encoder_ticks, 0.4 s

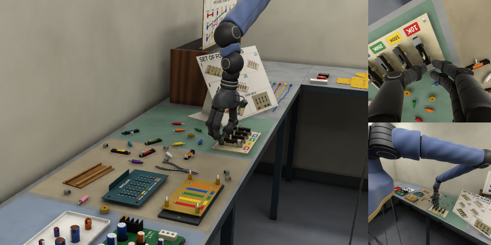R joints 68 79 -105 120 -54 -26 94, 479 -510 893, 10 -2 -100, 86 50 7, 7, tips 0 -16 177, 15 15 178, -15 11 177. Torso joints 925. Base. Camera 902 998 1465, -18 -93 -32, -98 18 2
2817,2947,850,3414,1430,1753,3113,7,0,-16,177,15,15,178,-15,11,177,925,0,0,2048

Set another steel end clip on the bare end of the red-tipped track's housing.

2816,2946,850,3412,1432,1752,3112,0,0,-13,175,15,10,177,-15,10,177,925,0,0,2048
